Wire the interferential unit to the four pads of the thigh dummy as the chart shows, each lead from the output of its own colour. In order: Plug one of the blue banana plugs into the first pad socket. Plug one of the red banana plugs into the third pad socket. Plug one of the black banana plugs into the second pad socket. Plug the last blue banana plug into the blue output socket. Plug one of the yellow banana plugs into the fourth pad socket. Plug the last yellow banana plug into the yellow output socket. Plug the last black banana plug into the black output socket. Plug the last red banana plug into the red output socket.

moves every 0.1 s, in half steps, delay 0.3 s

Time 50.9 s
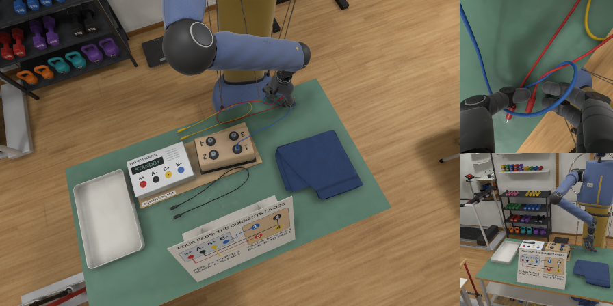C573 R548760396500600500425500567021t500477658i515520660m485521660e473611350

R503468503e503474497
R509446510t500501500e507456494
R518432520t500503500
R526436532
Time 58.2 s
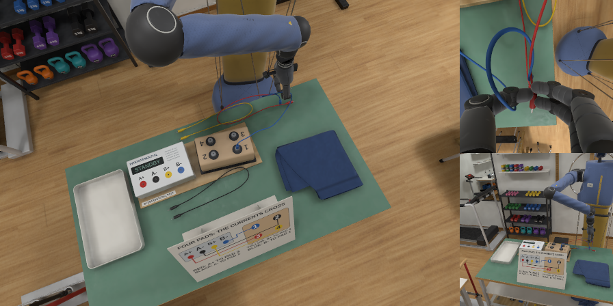C573 R549731394515599496495505600000t500485659i515496656m485508662e451600349

R482466486512560468500
R481468484517558468500
R479470481519558469500
R478472480521558468500e353544567
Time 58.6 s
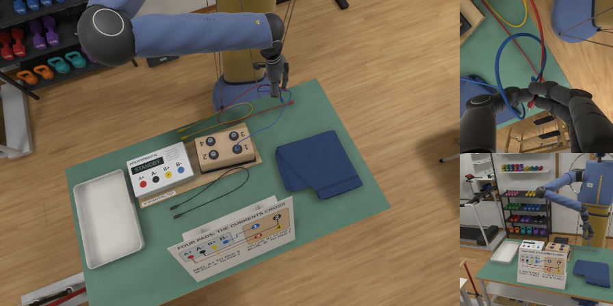C573 R545723390534594491541494591000t500485659i515496656m485508662e424604354

R476476480522556466500e353544578
R473478476525554465500e356542587
R473480476529552464500
R472484474532550463500
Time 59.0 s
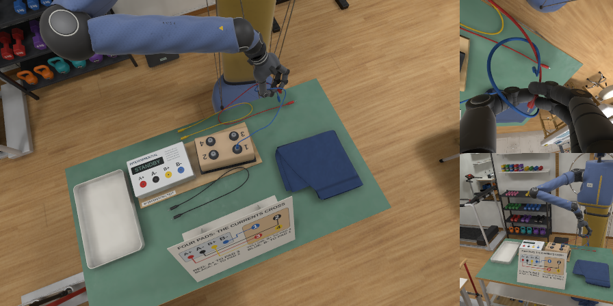C573 R539717385552584486572465559000t500485659i515496656m485508662e396612366

R469486470532548463500
R467488470534546462500
R467490468537544461500e411524594
R466494465539542461500e423518586
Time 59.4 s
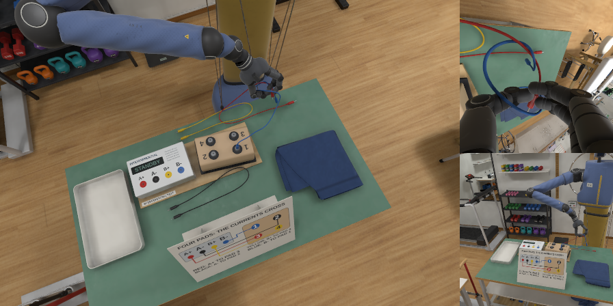C573 R534713379565574483576439525000t500485659i515496656m485508662e372620385

R464496465541540460500e433520583
R463498464544538459500e441518578
R460498465544534459500e451514571
R461500463546532460500e461514560
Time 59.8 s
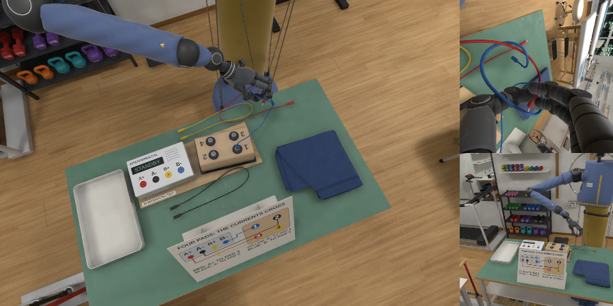C573 R526712372578560480557420482000t500485659i515496656m485508662e357625402

R461500463548530461500e468516554
R463498464548526459500e475516546
R463498464548524459500
R463500464550520460500
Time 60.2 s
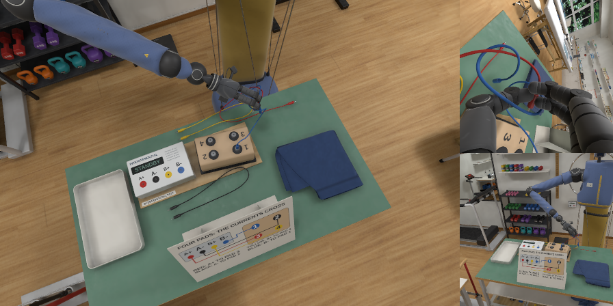C573 R516711362588541477520423439000t500485659i515496656m485508662e349627414

R463500462553518458500
R463500462553516458500
R461500461554514457500
R454500454553510458500e505532515
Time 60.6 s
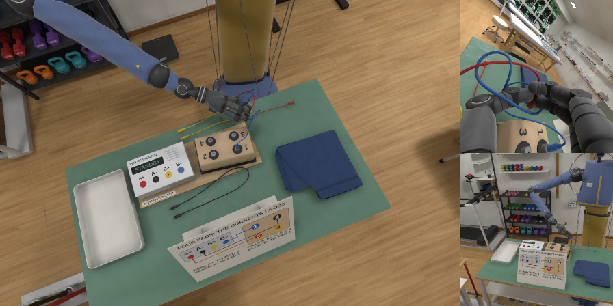C573 R509711355594525476493446416000t500485659i515496656m485508662e346632421

R450504448550506461500
R461516457534504475500
R477534476518502488500
R491532490
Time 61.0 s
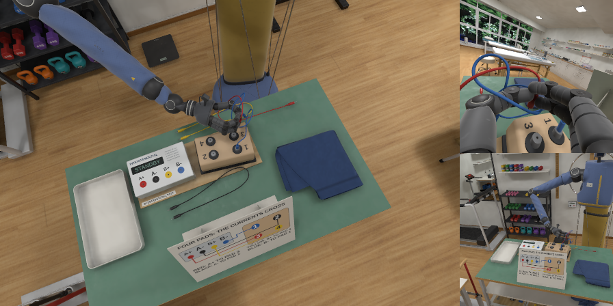C573 R497711344597504475476491403000t500485659i515496656m485508662e346638425

R500526500501500498500
R503512503
R503504503
R502498501500502500500
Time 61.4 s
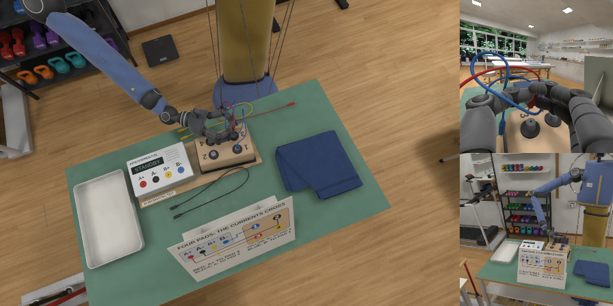C573 R495717341597501475476496403000t500485659i515496656m485508662e349643425

R502498501
hold
hold
hold
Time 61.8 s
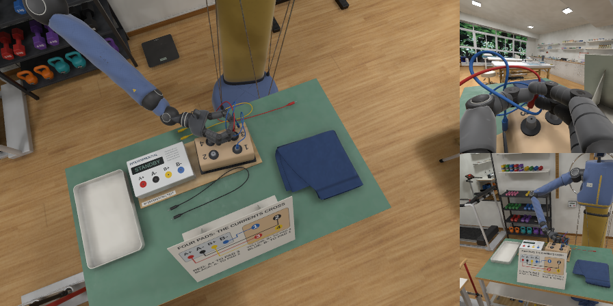C573 R495718341597501475475496403000t500485659i515496656m485508662e349644425

hold
hold
R502496501
hold
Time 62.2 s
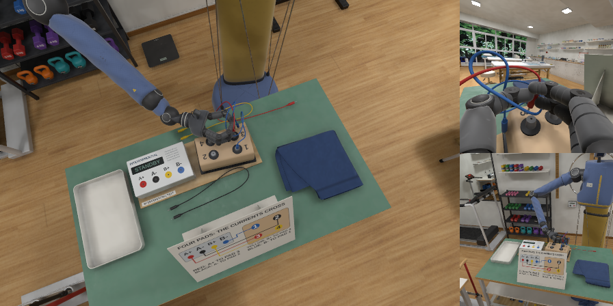C573 R495718341597501475475496403000t500485659i515496656m485508662e349644425

R501496503
hold
hold
hold
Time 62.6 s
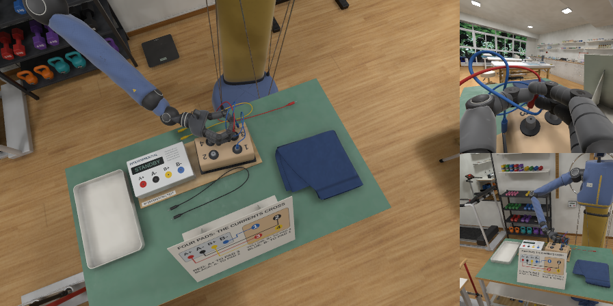C573 R495718341597501475475496403000t500485659i515496656m485508662e349644425

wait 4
R501498503483500504500
R500502506453500511500e502494490
R499506508445498513500
R498506510
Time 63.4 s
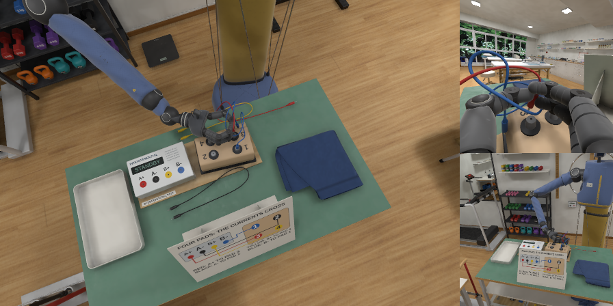C573 R495718341597501474475487404000t500485659i515496656m485508662e349643425

R499506508493500502500
R502508507
R503508503
R501506503
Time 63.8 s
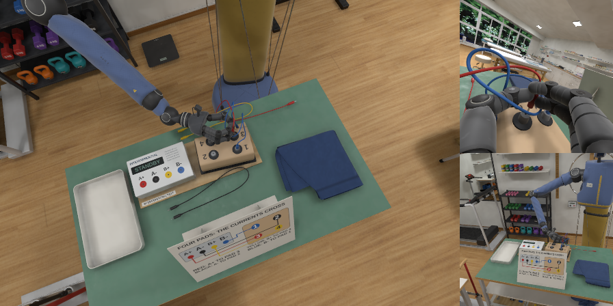C573 R494719342597501475476467409000t500485659i515496656m485508662e349643424

R504504501
R506504500
R506508500
R504512501
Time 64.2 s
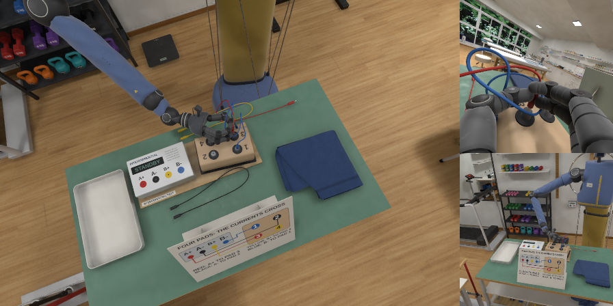C573 R494721343597501475476467409000t500485659i515496656m485508662e350644423

R503516503
R500520504
R501498503500500500500
R500494504
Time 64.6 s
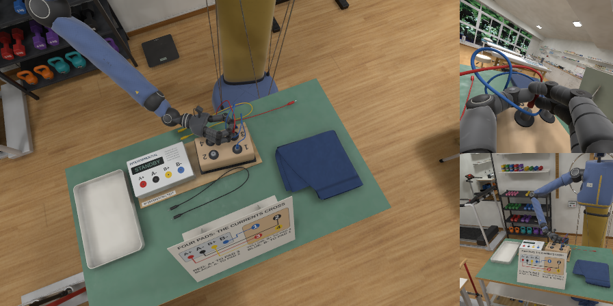C573 R495722342597500475476466409000t500486659i515496657m485508661e351645423

hold
hold
hold
hold
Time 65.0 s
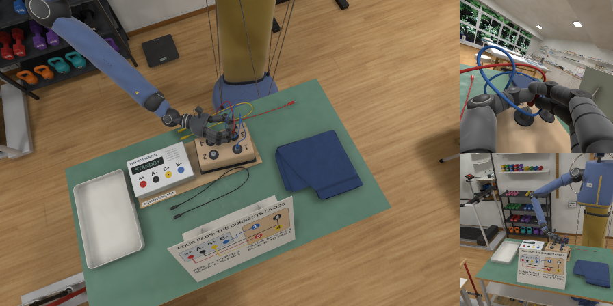C573 R495722342597500475476467409000t500486659i515496657m485508661e351645423

R502500505
R500502504
R501502503
hold
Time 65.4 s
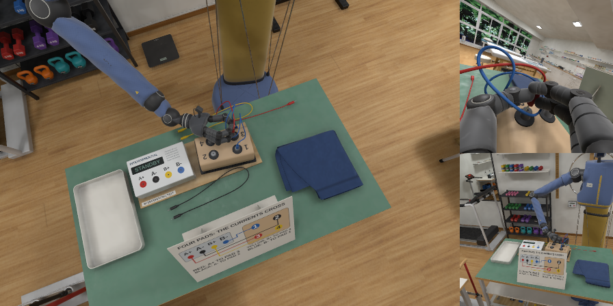C573 R495722342597500475476467409000t500486659i515496657m485508661e351645423

hold
hold
hold
R501502503501500503500
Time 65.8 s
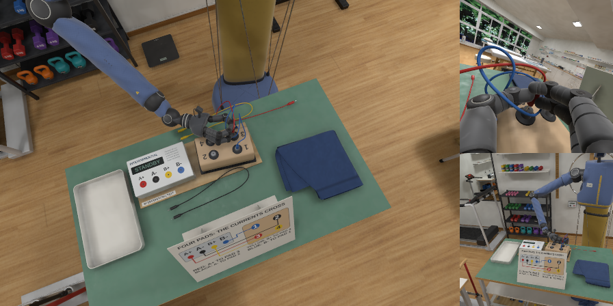C573 R495723342597500475476467409000t500486659i515496657m485508661e351646423

R501506503
R501510503
R500514504
R500518504
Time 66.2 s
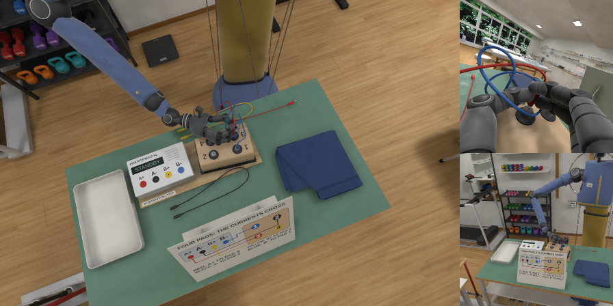C573 R495723342597501475477467409000t500486659i515496657m485508661e351645423

R500522506
R499524508
R499524508
R499524508
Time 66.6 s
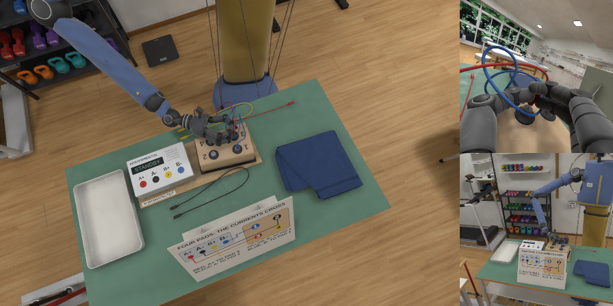C573 R495724342597501475477466409000t500486659i515496657m485508661e351646423

R501496503500500500500
hold
hold
R503498503
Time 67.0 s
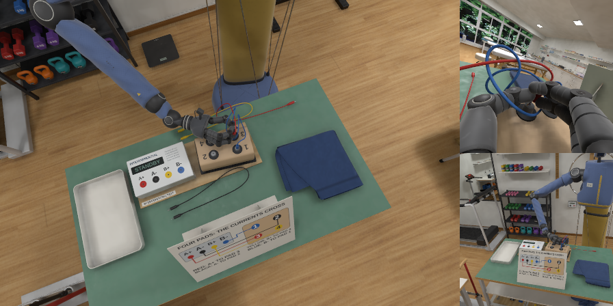C573 R495725342597502475477467409000t500487659i515496657m485509662e352647423

hold
hold
R501498503
R501500503
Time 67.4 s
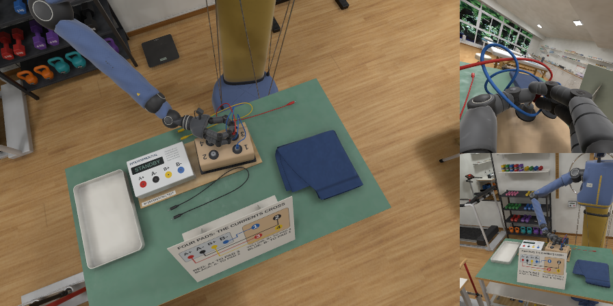C573 R495725342597501475477467409000t500487659i515496657m485509662e352647423

R502500501
hold
hold
hold
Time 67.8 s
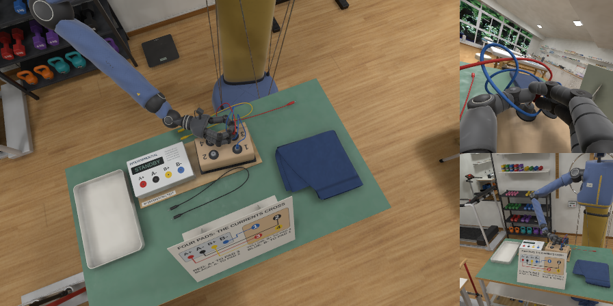C573 R495725342597501475477466409000t500487659i515496657m485509662e352647423

hold
hold
R501486503
R501472503
R503452503
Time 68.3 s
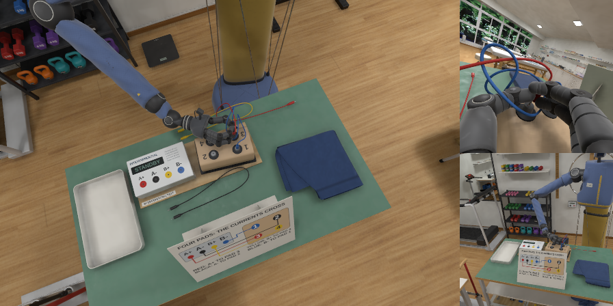C573 R495725342597501475477466409000t500487658i515496657m485509662e352647423

R507436505499500502500e482466502
R521432512493500506500e484460498
R536438518485498511500
R552454527468496526500
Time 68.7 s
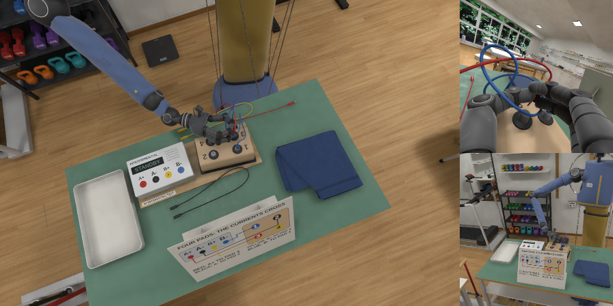C573 R496715342597502474477466409000t500487658i515496657m485509662e349642424

R557468531452492539500
R553476529444490545500
R548482525444486545500
R544486524448482544500e508458462
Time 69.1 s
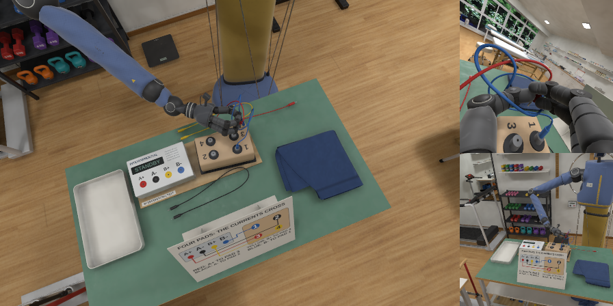C573 R505707347596513475487444418000t500487658i515496657m485509662e347634421

R545490522450480545500e513460456
R544494519448478544500e520468454
R544498519451474543500e526470450
R542500519453470544500e533470444
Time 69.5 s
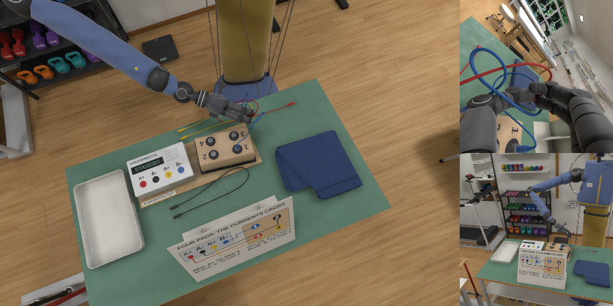C573 R516705352590536477522415452000t500487658i515496657m485509662e348626414

R542504519455468543500e539470438
R541508516457466543500e549470431
R542512514458462541500e557468426
R542514514461460540500
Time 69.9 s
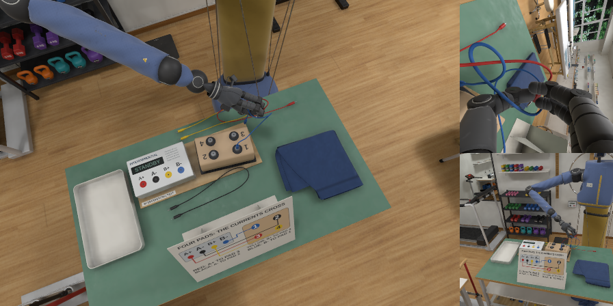C573 R524707355581555479554417491000t500487658i515496657m485509662e356621402

R542516514462458541500
R540522513464456542500
R541524512467452541500e596460415
R539528511469450540500e606456417
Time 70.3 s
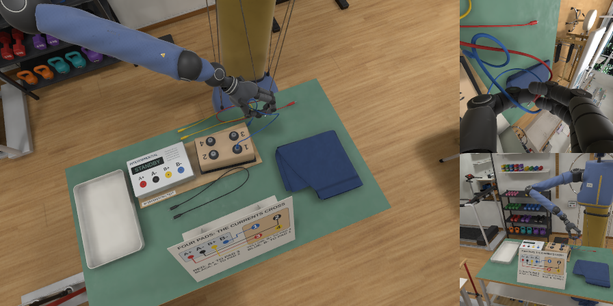C573 R531711357570570482571436527000t500486658i515496657m485509662e369615386

R538530508472450538500e615454421
R538532508475448537500
R539532509476446538500
R539534509481444538500
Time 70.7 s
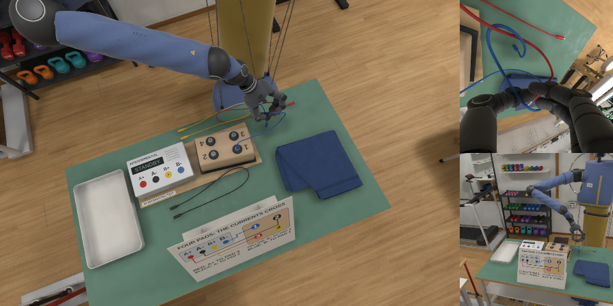C573 R539718359554583487568467565000t500486659i515496657m485509662e391607368

R539534509484442537500e642460444
R539532509486440535500e646458452
R539534511489440534500e652466463
R541534512493438534500e653474472
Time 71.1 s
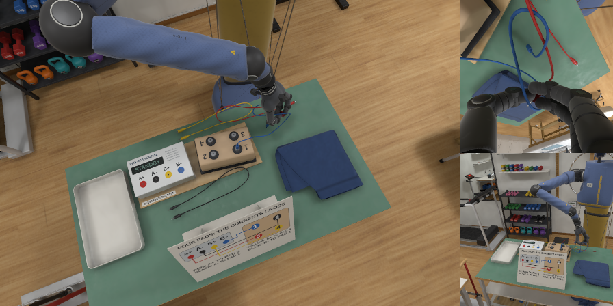C573 R546726360535593492540493592000t500486659i515496657m485509661e419599355

R541536512496438533500e655480482
R542540512498442532500
R545544516501448526500
R547546518502462518500
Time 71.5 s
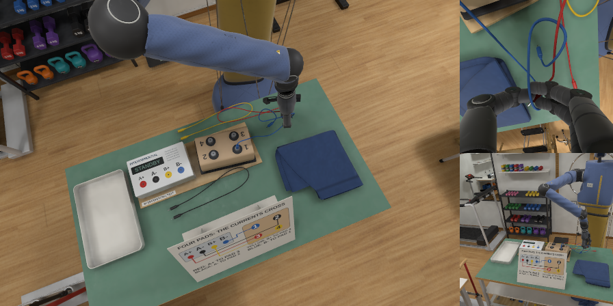C573 R554734362514599497495504600000t500486659i515496657m485509661e451593348

R544544519500478511500
R540544520
R538542519
R529540518e538534508
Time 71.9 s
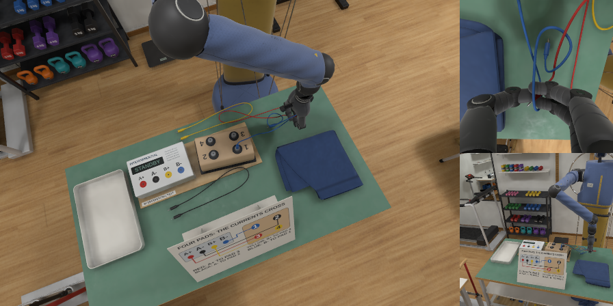C573 R563744365500600500466500594000t500486659i515496657m485509661e475596349

R523536513
R513532510
R508530507
R505522504
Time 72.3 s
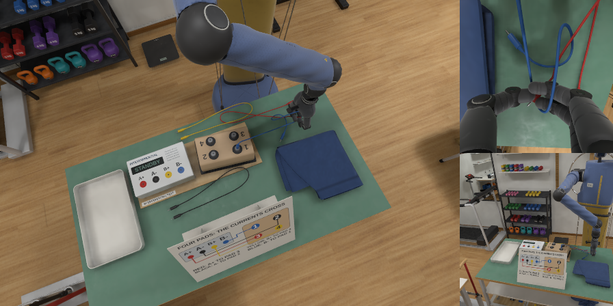C573 R569753368500600500466500594000t500486659i515496657m485509661e484603350

R503514503
hold
hold
hold
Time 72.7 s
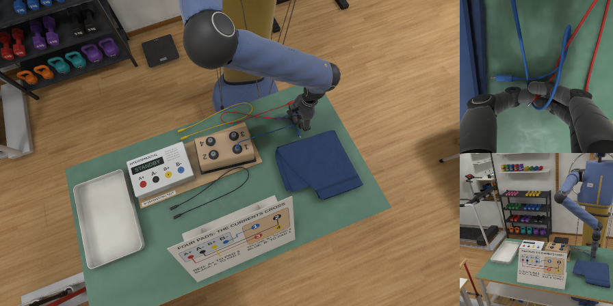C573 R569758369500600500466500594000t500486659i515496657m485509661e485607351

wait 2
Rt500511495i500499501m500486495
Rt500487512i500527518m500515513
Rt500449519i500561523m500541518
Rt500438515i500576518m500567513
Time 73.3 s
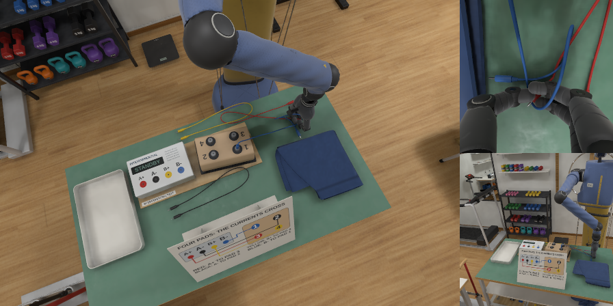C573 R569758369500600500466500594000t500486659i515496657m485509662e485607351

Rt500440505i500571504m500567504
Rt500451495i500556496m500554496
Rt500470492i500547490m500539491
Ri500530489m500521492
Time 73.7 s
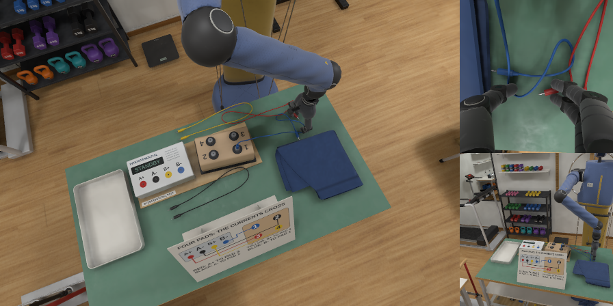C573 R570755368500600501466499594122t500423677i515562680m485573679e485605351

R500508500t500500499i500508497m500504499
Rt500517504i500486505m500485506
R501502503t500524506i500477509m500477509
R500500504t500530507i500473509m500473509
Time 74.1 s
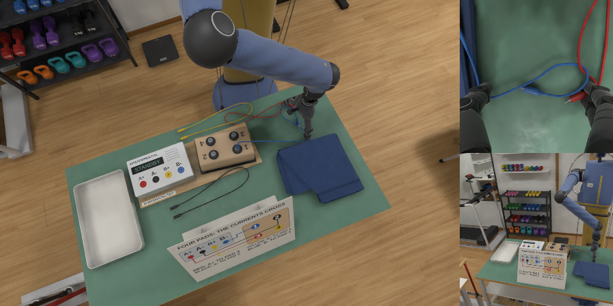C573 R570758369500600499466501594152t500405672i515599671m485600671e485607351

R500504504t500537505i500470507m500470507
R499506504t500536503i500471505m500471505
R499508504
R499508504t500513501i500489502m500489502
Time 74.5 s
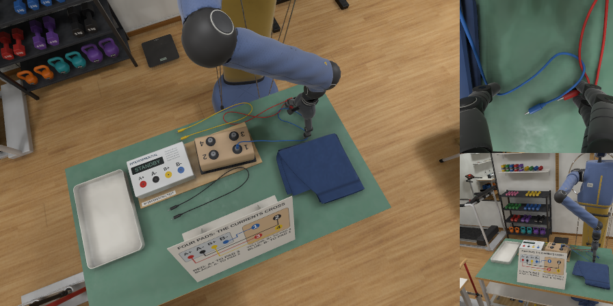C573 R570756368500600499466501594129t500427677i515578679m485579679e485606351

R499504502t500501500i500497500m500497500
R499500504t500493499i500502499m500502499
R499494504t500491499i500504498m500504498
R499488504t500494498i500502498m500502498
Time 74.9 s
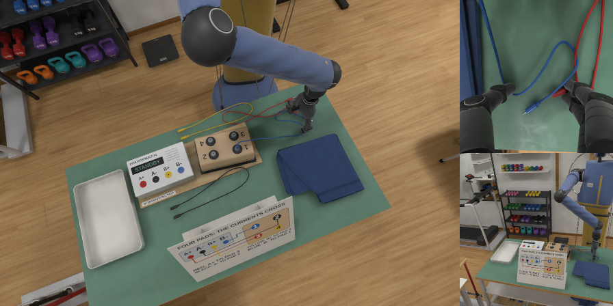C573 R570755369500600500466500594092t500448679i515563682m485563682e484605351

R499484504i500500498m500500498
R498484506
R499484504
R499484504t500486499i500508499m500507499
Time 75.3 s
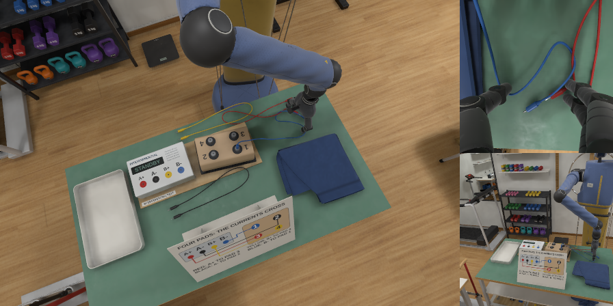C573 R569753369500600500466500594102t500440677i515565679m485565679e484604350

R499486504t500481499i500514499m500514499
R499486504t500483499
R499488504
R500490504t500497500
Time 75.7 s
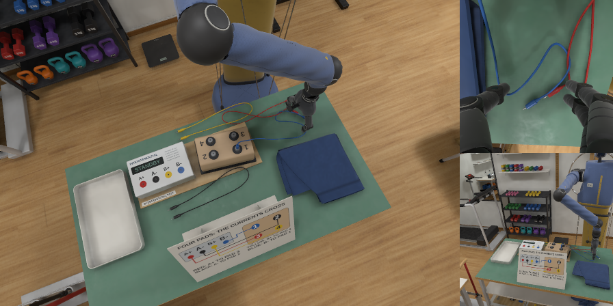C573 R568750369500600500466500594126t500425677i515574678m485574678e483602350

R500492504
R500492504
R499494504
R499496504
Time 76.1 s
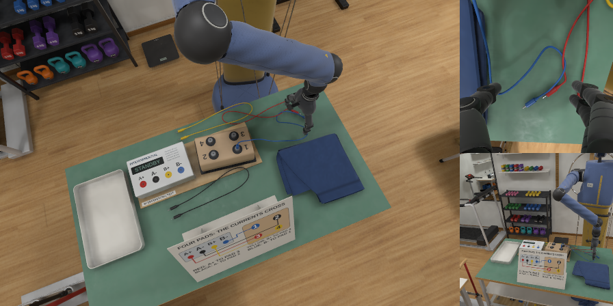C573 R568748370500600500466500594135t500420676i515578678m485578678e482601350

R499496504
hold
R501496503
R500496504
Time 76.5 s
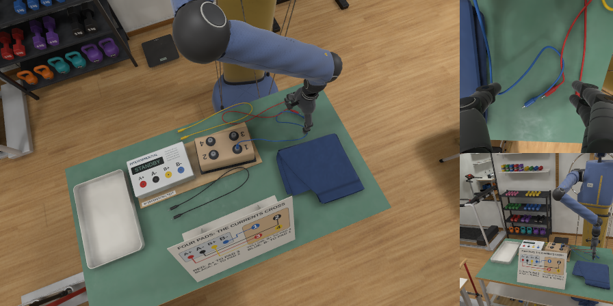C573 R567747370500600500466500594135t500420676i515578678m485578678e481600350

R500496504
R501496503
R501494503
hold
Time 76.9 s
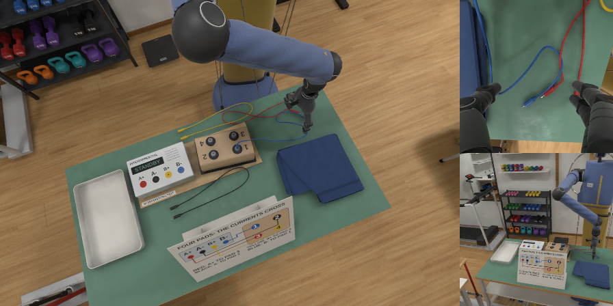C573 R567747371500600500466500594135t500420676i515578678m485578678e481600350

R501496503
hold
R502496501
R502496501
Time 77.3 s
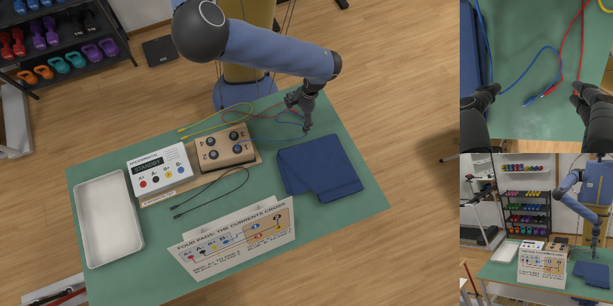C573 R567746371500600500466500594135t500420676i515578678m485578678e481599350

R501494503
R501492503e504488500
R501484503e504484500
R503476503e496486499
R501468503
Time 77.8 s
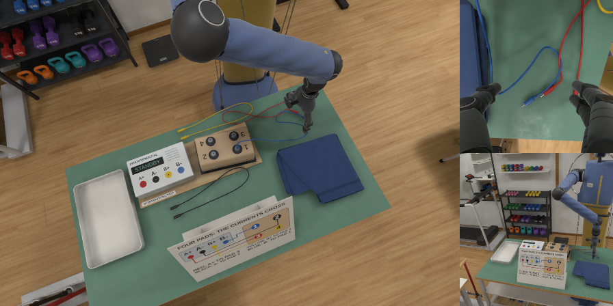C573 R567746370500600500466500594135t500420676i515578678m485578678e481598349

R502460501
R502450501
R501446503
R501444503
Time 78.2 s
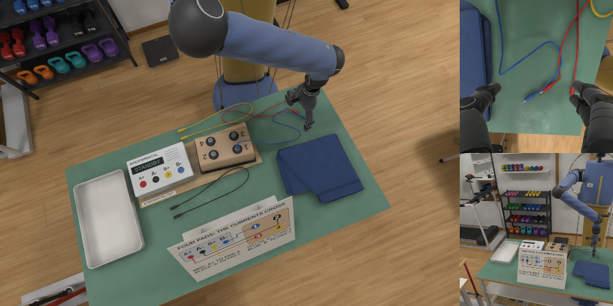C573 R567739370500600500466500594135t500420676i515578678m485578678e480593349

R502446501
R501452503
R502458501e496466500
R503470503
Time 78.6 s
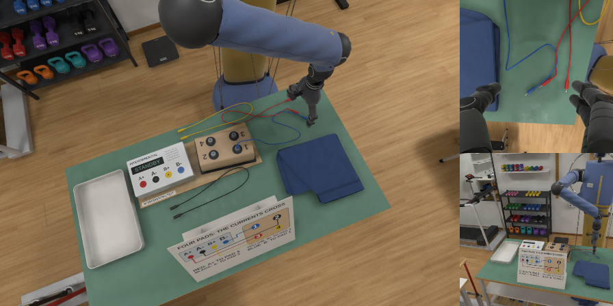C573 R567728371500600500466500594135t500420676i515578678m485578678e478586349

R503482503
R502490501
hold
hold
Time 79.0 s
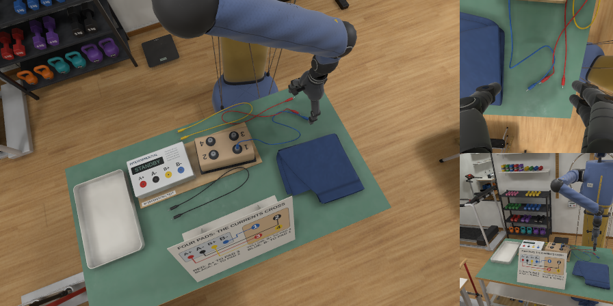C573 R567721371500600500466500594135t500420676i515578678m485578678e477580349

hold
R503498503
hold
R502500505
hold
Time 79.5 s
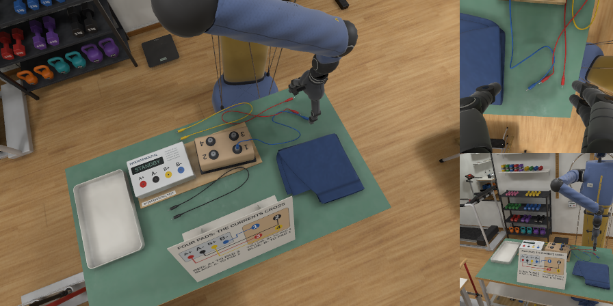C573 R567721370500600500466500594135t500420676i515578678m485578678e477580349

R503498503
hold
hold
R501500503t500506500i500495500m500496500
R502502505t500514500i500488500m500488500
